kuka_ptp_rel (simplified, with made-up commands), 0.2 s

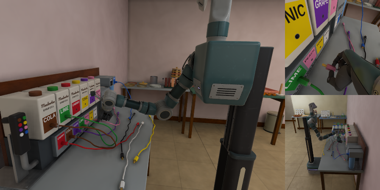R joints 27 12 -21 87 -15 -95 112, 622 -205 889, 43 14 -89, 3 -99 -14, 4, tips 18 33 107, 19 58 108, 6 45 63, -10 43 55, -22 42 50. Torso joints 781. Base. Camera 261 660 1290, 10 -97 -23, -99 -11 3

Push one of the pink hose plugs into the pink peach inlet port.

PTP_REL {A1 4.23, A2 0.49, A3 -2.86, A4 -7.59, A5 2.15, A6 2.58, A7 3.90}
GRIP(0.0)
SET_thumb({thumb_x -0.4, thumb_y 2.2, thumb_z -0.8})
SET_index({index_x 0.2, index_y -1.5, index_z -1.8})
